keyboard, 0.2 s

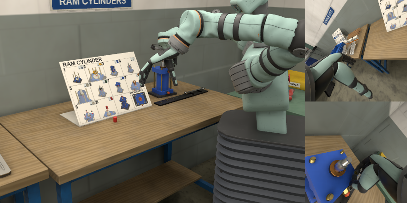R 113 420 1773, -1 100 0, 59 1 81, 2, tips 13 28 90, 15 48 91, 6 36 57. L 23 268 940, 0 100 0, 100 0 0, 81, tips 13 10 103, 18 -89 104, 3 -90 105. Base. Camera 576, 0 33 94, 100 -1 0

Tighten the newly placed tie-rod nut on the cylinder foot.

R> a1 s1 e22 x1 thumb 0 -5 2 index -1 4 3 middle 0 0 -2
